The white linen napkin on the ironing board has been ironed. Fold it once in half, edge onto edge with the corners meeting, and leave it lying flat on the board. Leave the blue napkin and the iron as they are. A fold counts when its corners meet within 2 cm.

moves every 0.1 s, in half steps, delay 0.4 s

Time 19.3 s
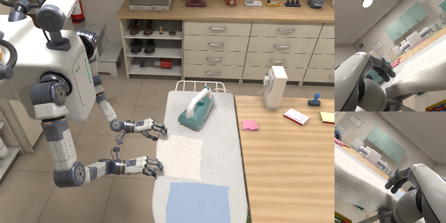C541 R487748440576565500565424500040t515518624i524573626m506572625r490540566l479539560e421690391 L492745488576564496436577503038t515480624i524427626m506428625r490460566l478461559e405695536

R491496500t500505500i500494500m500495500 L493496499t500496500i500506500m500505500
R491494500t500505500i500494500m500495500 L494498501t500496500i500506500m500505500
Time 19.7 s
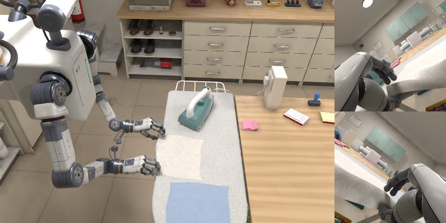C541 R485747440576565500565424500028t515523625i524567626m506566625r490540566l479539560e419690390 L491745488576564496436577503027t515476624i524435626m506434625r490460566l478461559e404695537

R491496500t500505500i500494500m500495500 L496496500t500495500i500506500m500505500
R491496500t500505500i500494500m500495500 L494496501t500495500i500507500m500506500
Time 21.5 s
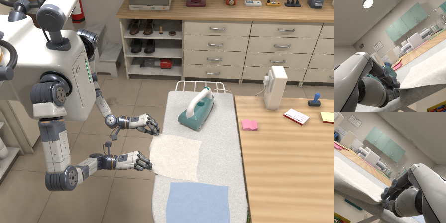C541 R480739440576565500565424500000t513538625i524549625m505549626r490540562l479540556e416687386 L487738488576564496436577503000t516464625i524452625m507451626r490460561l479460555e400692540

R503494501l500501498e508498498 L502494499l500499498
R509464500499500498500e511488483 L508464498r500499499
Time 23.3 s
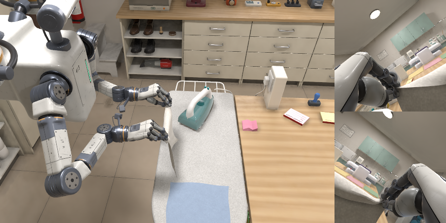C541 R498692438581559500559419500000t513538625i524549625m506549626r490543556l478542551e426674373 L503690487581559496441581503000t516464625i524452625m507451626r490457556l478458551e402693539

hold
hold
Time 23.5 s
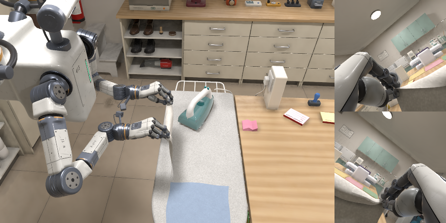C541 R499690438581559500559419500000t513538625i524549625m506549626r490543556l478542551e426673373 L503689487581559496441581503000t516464625i524452625m507451626r490457556l478458551e403694539

hold
hold
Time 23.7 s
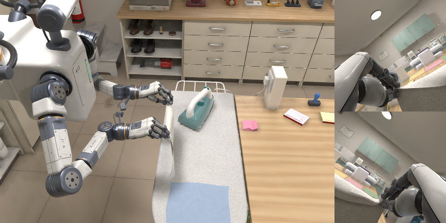C541 R499690438581559500559419500000t513538625i524549625m506549626r490543556l478542551e426673373 L503689487581559496441581503000t516464625i524452625m507451626r490457556l478458551e403694539

hold
hold
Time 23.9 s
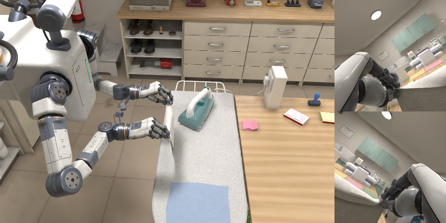C541 R499690438581559500559419500000t513538625i524549625m506549626r490543556l478542551e426673373 L503689487581559496441581503000t516464625i524452625m507451626r490457556l478458551e403694539

hold
hold
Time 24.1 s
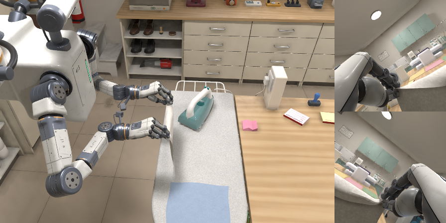C541 R499690438581559500559419500000t513538625i524549625m506549626r490543556l478542551e426673373 L503689487581559496441581503000t516464625i524452625m507451626r490457556l478458551e403694539

hold
hold
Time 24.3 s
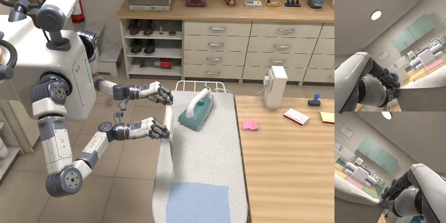C541 R499690438581559500559419500000t513538625i524549625m506549626r490543556l478542551e426673373 L503689487581559496441581503000t516464625i524452625m507451626r490457556l478458551e403694539

hold
hold
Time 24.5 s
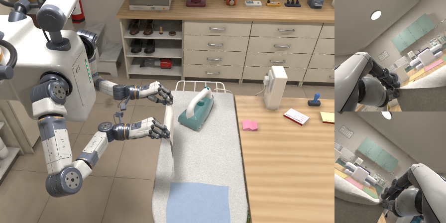C541 R499690438581559500559419500000t513538625i524549625m506549626r490543556l478542551e426673373 L503689487581559496441581503000t516464625i524452625m507451626r490457556l478458551e403694539

hold
hold
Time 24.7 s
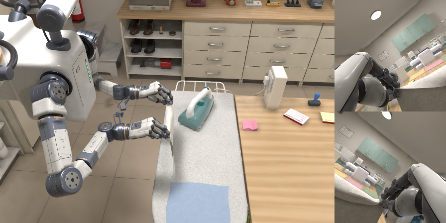C541 R499690438581559500559419500000t513538625i524549625m506549626r490543556l478542551e426673373 L503689487581559496441581503000t516464625i524452625m507451626r490457556l478458551e403694539

hold
hold
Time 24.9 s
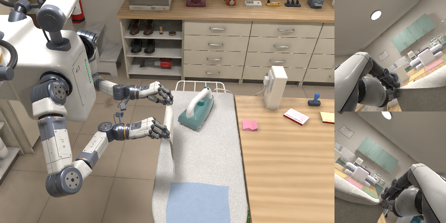C541 R499690438581559500559419500000t513538625i524549625m506549626r490543556l478542551e426673373 L503689487581559496441581503000t516464625i524452625m507451626r490457556l478458551e403694539

R515510494 L515510494500496500500
R530522489 L531522490501492502500
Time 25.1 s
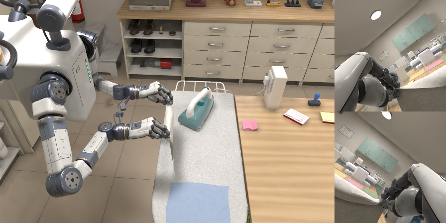C541 R499690438581559500559419500000t513538625i524549625m506549626r490543556l478542551e426673373 L503689487581559496441581503000t516464625i524452625m507451626r490457556l478458551e403694539

R542528489499500503500 L541528492501492502500
R546530494 L545530495501496502500
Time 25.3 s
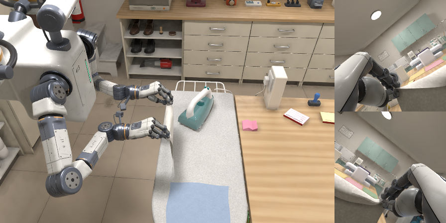C541 R499690438581559500559419500000t513538625i524549625m506549626r490543556l478542551e426673373 L503689487581559496441581503000t516464625i524452625m507451626r490457556l478458551e403694539

R550532496500500504500e526502511 L550532496499498503500
R554534494e527502513 L554534496500498504500
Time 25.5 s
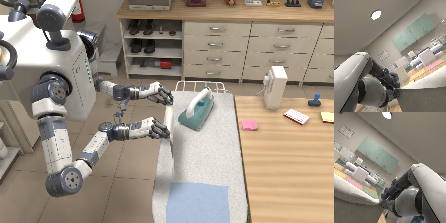C541 R500691438581558500558419500000t513538625i524549625m506549626r490543556l478542551e426673373 L504690486581559497441581502000t516464625i524452625m507451626r490457556l478458551e404694537

R556536495500500504500e524504517 L554536496500500504500
R556538495500500504500e524506519 L554538496500500504500
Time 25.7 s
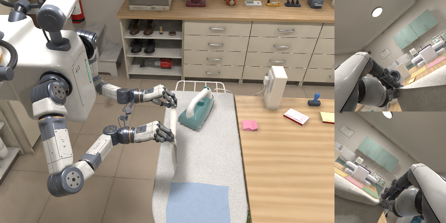C541 R505695437581559500559419500000t513538625i524549625m506549626r490543556l478542551e427673373 L509693485581559500441581501000t516464625i524452625m507451626r490457556l478458551e407696534

R554538494500500504500 L554540496500500504500
R554540494500500504500 L554542496500500504500
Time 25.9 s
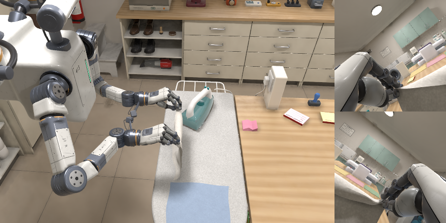C541 R510698436580560500560420500000t513538625i524549625m506549626r490543556l478542551e430674375 L514696485580560500440580500000t516464625i524452625m507451626r490457556l478458551e411697531

R552542495500500504500 L552542495497500504500e552498495
R552542495500500504500 L551544498497500504500e556494500
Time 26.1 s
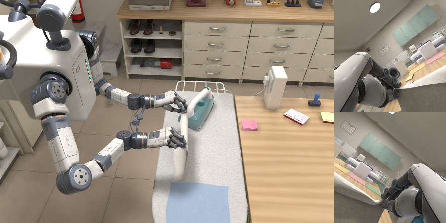C541 R517702436579561500561421500000t513538625i524549625m506549626r490543556l478542551e433674377 L521700484579561500439579500000t516464625i524452625m507451626r490457556l478458551e416698530

R552544495 L551546498500500504500e554492494
R552548495500500504500 L552548495500500504500e559488492
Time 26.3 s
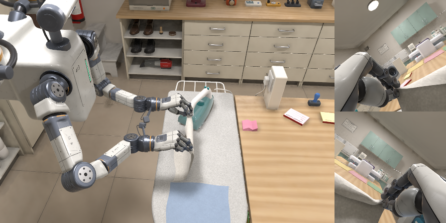C541 R524708435578563500563422500000t513538625i524549625m506549626r490543556l478542551e437676380 L528706484578563501437578500000t516464625i524452625m507451626r490457556l478458551e423698526

R545544495500500504500 L546542496500500504500e551486489
R532538497500500504500 L533536498500500504500e536490486
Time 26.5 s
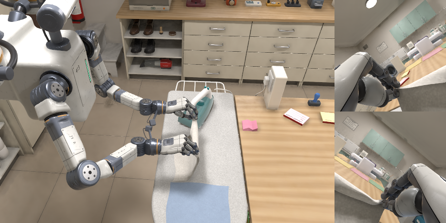C541 R530713435577564500564423500000t513538625i524549625m506549626r490543556l478542551e440677384 L534711483577564500436577500000t516464625i524452625m507451626r490457556l478458551e429697526

R504524500499500507500 L504524500499500507500
R477514503499500512500 L476514501499500512500
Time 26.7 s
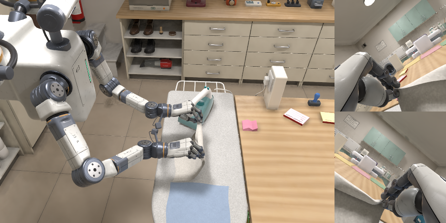C541 R534716434576565500565424500000t513538625i524549625m506549626r490543556l478542551e441678386 L538715483576565500435576500000t516464625i524452625m507451626r490457556l478458551e432697526

R452508503499500512500 L453508505500500513500
R439508505499500512500 L439508505501500511500
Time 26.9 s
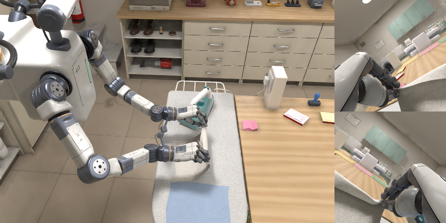C541 R539721434575566500566425500000t513538625i524549625m506549626r490543556l478542551e444679390 L544719482575566500434575500000t516464625i524452625m507451626r490457556l478458551e438695525

R441514504500500509500e474500477 L439514505500500509500
R448522505501500506500e479502486 L448522505501500506500e455508508
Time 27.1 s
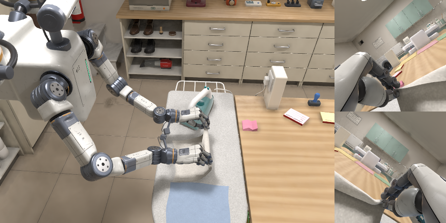C541 R541724434573568500568427500000t513538625i524549625m506549626r490543556l478542551e445679391 L545723482573568500432573500000t516464625i524452625m507451626r490457556l478458551e439695524

R455530505500500504500 L455528505500500504500
R457534504500500504500 L457534504500500504500
